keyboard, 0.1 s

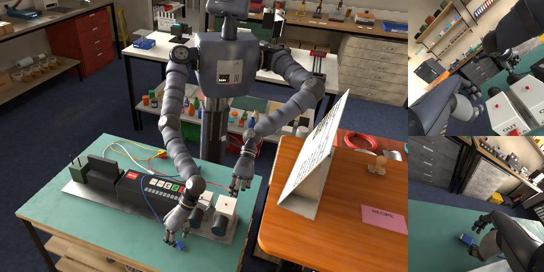R -57 935 597, 7 100 -4, -76 2 -65, 33, tips 15 23 125, 24 71 125, 7 70 125, -10 41 66, -21 39 60. L 147 808 720, -11 94 -33, 29 35 89, 15, tips 15 -32 124, 23 -62 126, 6 -62 125, -9 -40 66, -21 -39 60. Base. Camera 979, 2 60 80, 100 -4 0

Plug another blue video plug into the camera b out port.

R> f8 x1
